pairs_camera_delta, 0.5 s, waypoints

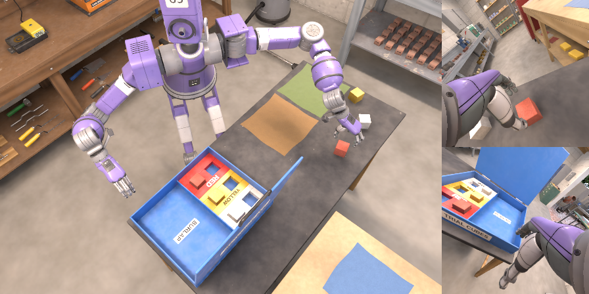R -376 132 1282, 5 55 83, 67 60 -44, 96, tips 15 -12 123, 21 106 124, 4 106 125, -13 107 122. L 538 -32 1430, 5 54 84, -87 -38 30, 67, tips 15 -6 124, 24 -87 126, 6 -88 125, -10 -40 66. Base. Camera 1300, -6 -55 -83

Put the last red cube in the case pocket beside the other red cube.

R: position x=+0 y=+0 z=+0 thumb thumb_x=+0 thumb_y=+0 thumb_z=+0 index index_x=+0 index_y=+0 index_z=+0 ring ring_x=+0 ring_y=+0 ring_z=+0 | L: position x=+2 y=+30 z=+44 rotation rx=-0.1 ry=-0.1 rz=-0.5 grip=+1 index index_x=+0 index_y=+0 index_z=+0 middle middle_x=+0 middle_y=+0 middle_z=+1 ring ring_x=+0 ring_y=+0 ring_z=+0 | base forward=+0 left=+0 turn_left=+0.0
